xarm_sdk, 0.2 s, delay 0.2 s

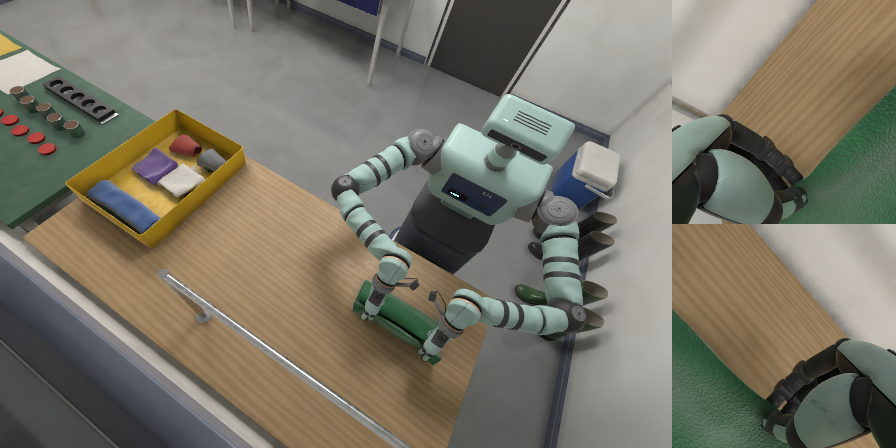R 612 -93 901, -5 0 -100, 100 -1 -5, 1, tips 14 36 102, 18 49 104, 3 49 104. L 614 88 902, -5 0 -100, -100 2 5, 1, tips 14 -36 102, 18 -49 104, 4 -49 104. Base. Camera 940 -118 1832, -48 -21 -85, -53 84 10
right.set_servo_cartesian([612.5, -92.7, 901.0, -177.4, 0.0, 89.4])
right.set_gripper_position(5)
right.move_thumb(13.5, 35.9, 102.5)
right.move_index(17.9, 49.3, 104.5)
right.move_middle(3.3, 48.7, 103.5)
left.set_servo_cartesian([614.2, 87.6, 901.8, 177.3, 0.0, -90.9])
left.set_gripper_position(9)
left.move_thumb(14.1, -35.6, 102.3)
left.move_index(18.0, -49.3, 104.4)
left.move_middle(3.7, -48.9, 103.6)
base.move(0.0, 0.0, 0.0)

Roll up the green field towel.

right.set_servo_cartesian([561.8, -92.6, 905.9, -182.0, 0.1, 89.4])
right.set_gripper_position(0)
right.move_thumb(14.3, 44.9, 98.8)
right.move_index(17.6, 41.1, 101.4)
right.move_middle(3.5, 47.2, 102.8)
left.set_servo_cartesian([563.4, 88.0, 907.0, 182.1, 0.2, -90.9])
left.set_gripper_position(0)
left.move_thumb(14.7, -45.3, 98.3)
left.move_index(17.1, -41.8, 101.8)
left.move_middle(3.8, -47.5, 103.0)
